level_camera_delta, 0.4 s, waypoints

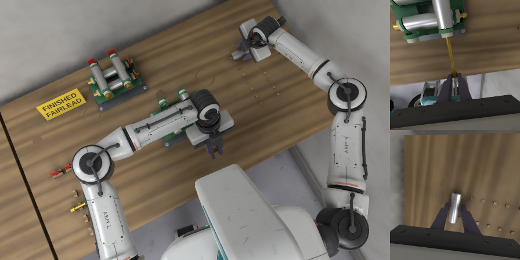R 171 1104 569, -12 96 23, 45 26 -85, 37. L 60 1026 180, 16 94 -30, 89 0 46, 17. Base. Camera 1128, 0 97 24, 100 1 0

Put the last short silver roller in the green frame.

R500500500500500500463 L477499545501500500483
